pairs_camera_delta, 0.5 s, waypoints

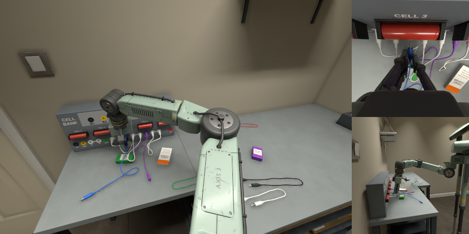R -230 124 681, -6 73 69, 96 -14 23, 10. Base. Camera 518, 0 -85 -53

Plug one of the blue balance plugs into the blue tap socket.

position x=-8 y=-18 z=+22 rotation rx=+3.9 ry=-1.4 rz=+0.2 grip=-9
